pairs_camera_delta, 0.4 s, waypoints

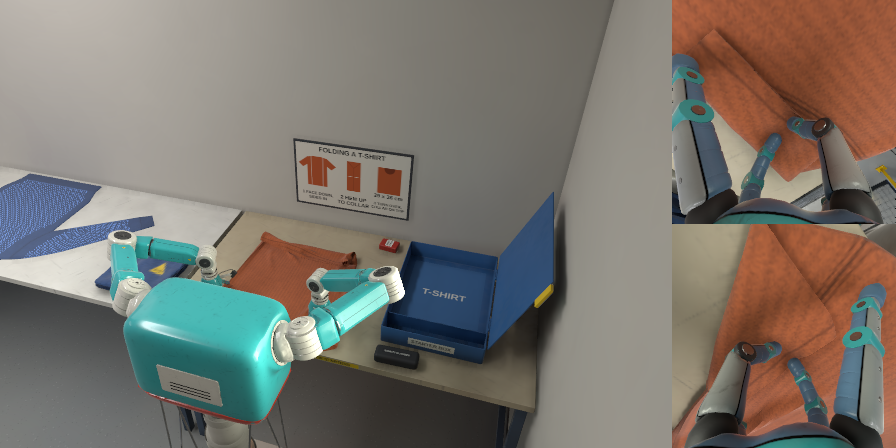R -56 367 1976, 0 81 59, -92 -22 31, 15, tips 0 -13 123, 91 0 113, 0 15 124, -93 0 111. L -466 294 2085, 1 82 58, 92 22 -33, 13, tips 0 14 124, 96 0 109, 0 -13 123, -93 0 111. Base. Camera 1456, -1 -82 -58

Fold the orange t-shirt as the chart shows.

R: position x=+22 y=+4 z=+1 rotation rx=-0.2 ry=+0.4 rz=-0.4 grip=+3 thumb thumb_x=+0 thumb_y=-1 thumb_z=+1 index index_x=+4 index_y=+0 index_z=-3 middle middle_x=+0 middle_y=+1 middle_z=+1 ring ring_x=-3 ring_y=+0 ring_z=-3 | L: position x=-14 y=-5 z=+10 rotation rx=+0.0 ry=-0.1 rz=+0.1 grip=+3 thumb thumb_x=+0 thumb_y=+0 thumb_z=-1 index index_x=+0 index_y=+0 index_z=+0 middle middle_x=+0 middle_y=-2 middle_z=+1 ring ring_x=-4 ring_y=+0 ring_z=-4
